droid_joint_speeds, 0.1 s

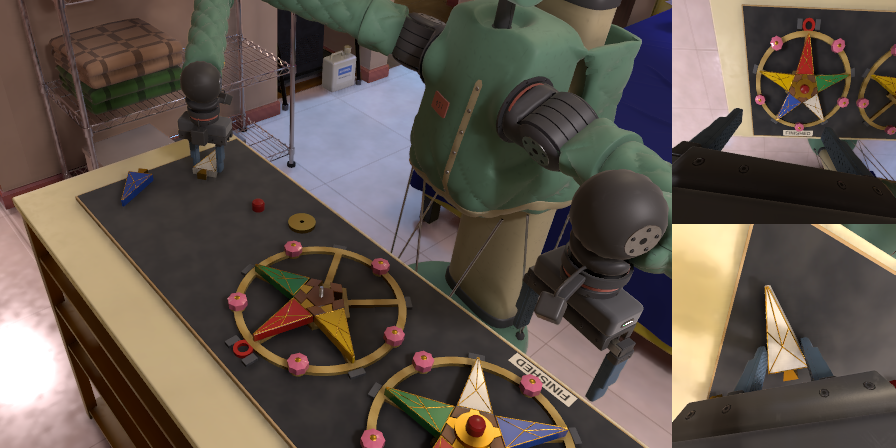R joints 109 51 -111 118 -82 79 16, 678 -211 28, 0 0 -100, -75 67 0, 47. L joints 151 86 -123 101 -81 116 -164, 566 699 277, 0 0 -100, 0 -100 0, 110. Torso joints 468. Camera 1062 968 842, -42 -66 -63, -87 49 6

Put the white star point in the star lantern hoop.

[0.20, -0.01, -0.12, 0.01, 0.13, -0.02, -0.03, 0.62, 0.00, 0.00, 0.00, 0.00, 0.00, 0.00, 0.00, 0.00, 0.000]
